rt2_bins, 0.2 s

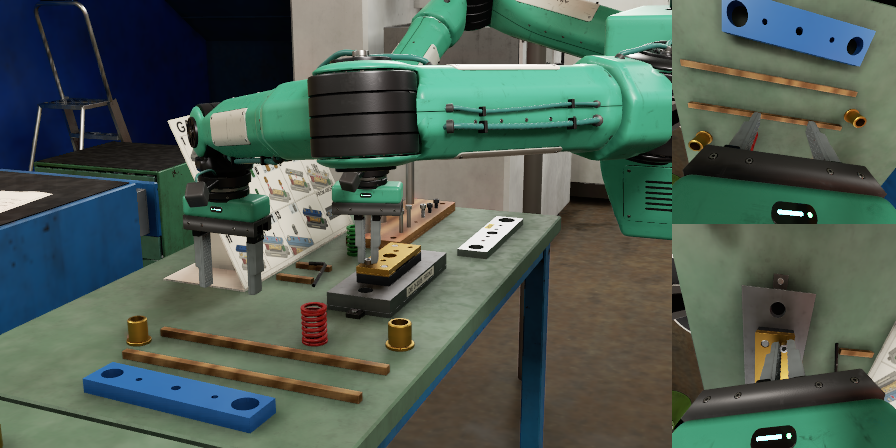R 527 59 74, 0 2 -100, 96 28 1, 10. L 595 371 121, 1 0 -100, 100 0 1, 68. Base. Camera -45 1349 513, 42 -87 -26, -90 -43 -3

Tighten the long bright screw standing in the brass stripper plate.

0 128 128 128 127 128 116 254 128 128 128 128 128 128 98 128 128 128
